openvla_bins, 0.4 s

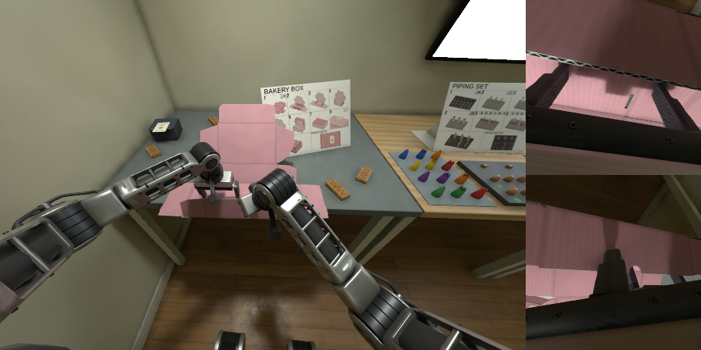R -26 93 531, -25 32 91, -86 36 -36, 0. L -151 73 631, 1 58 81, -100 -2 2, 110. Base. Camera 1299, 0 -72 -70

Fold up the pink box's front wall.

128 148 108 151 115 136 0 128 128 128 128 128 128 255 128 128 128
